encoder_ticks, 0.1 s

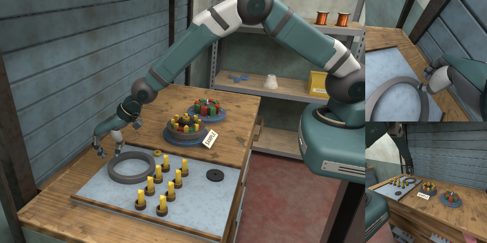R joints -16 50 87 6 0, 698 192 66, 0 0 -100, 96 27 0, 21, tips 15 29 125, 21 65 126, 4 65 126. Torso joints 656. Base. Camera 270 846 571, 25 -85 -46, -95 -30 3
1871,2617,3039,2114,2043,21,15,29,125,21,65,126,4,65,126,656,0,0,2048

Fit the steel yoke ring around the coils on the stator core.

1870,2642,3035,2092,2034,21,15,28,125,21,64,125,4,64,125,656,0,0,2048
